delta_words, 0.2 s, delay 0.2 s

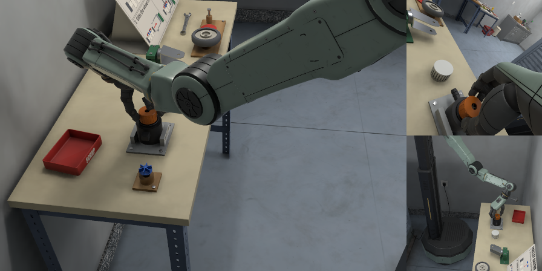R -166 724 925, 0 100 0, 90 0 45, 44, tips 20 25 149, 31 88 150, 8 88 150, -13 49 80. Camera 1657, -2 66 75, 100 3 0

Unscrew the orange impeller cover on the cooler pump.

R right 0 ccw 7 close 20t504538487i498481496m500481494r500500496
